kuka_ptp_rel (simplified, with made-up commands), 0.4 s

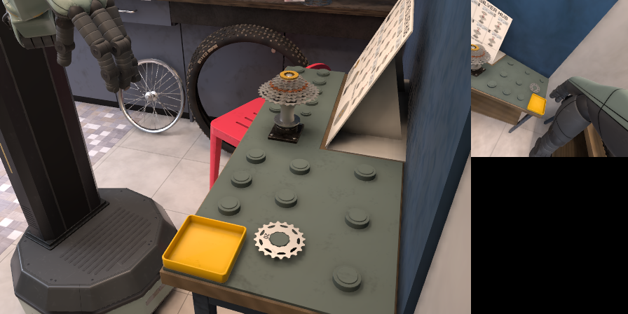R joints 40 22 120 24 -111 -25, 533 -256 281, 0 0 -100, 100 0 0, 115, tips 19 -13 148, 27 125 149, 5 126 150, -16 126 145. Torso joints 716. Camera 1033 -659 530, -44 69 -57, 85 52 -3

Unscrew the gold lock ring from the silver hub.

PTP_REL {A1 0.00, A2 0.43, A3 0.13, A4 0.09, A5 -0.53, A6 0.25}
SET_torso({t1 -12.0})
